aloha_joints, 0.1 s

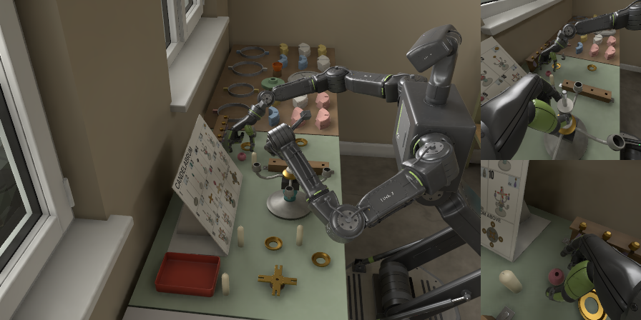R joints 77 41 -89 59 114 -38 3, 652 -208 50, -8 49 -87, 99 17 0, 44, tips 15 6 124, 15 87 126, 7 43 74, -10 40 66, -21 39 59. L joints 66 36 -45 97 100 -81 15, 449 60 226, -42 -35 -84, -63 77 -1, 7, tips 18 -31 124, 18 -61 126, 6 -45 62, -10 -43 56, -22 -42 51. Torso joints 332. Base. Camera 418 1376 1106, 12 -81 -57, -99 -14 -2
[1.152, 0.626, -0.777, 1.696, 1.737, -1.414, 0.255, 0.07, 0.018, -0.031, 0.124, 0.018, -0.061, 0.126, 0.006, -0.045, 0.062, -0.010, -0.043, 0.056, -0.022, -0.042, 0.051, 1.347, 0.707, -1.561, 1.036, 1.990, -0.664, 0.058, 0.46, 0.015, 0.006, 0.124, 0.015, 0.087, 0.126, 0.007, 0.043, 0.074, -0.010, 0.040, 0.066, -0.021, 0.039, 0.059, 0.332, 0.000, 0.000, 0.000]

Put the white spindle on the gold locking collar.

[1.144, 0.628, -0.780, 1.698, 1.732, -1.409, 0.250, 0.00, 0.020, -0.053, 0.116, 0.020, -0.040, 0.117, 0.006, -0.045, 0.062, -0.010, -0.043, 0.056, -0.022, -0.042, 0.051, 1.347, 0.707, -1.561, 1.036, 1.990, -0.664, 0.058, 0.46, 0.015, 0.006, 0.124, 0.015, 0.087, 0.126, 0.007, 0.043, 0.073, -0.010, 0.040, 0.066, -0.021, 0.039, 0.059, 0.332, 0.000, 0.000, 0.000]
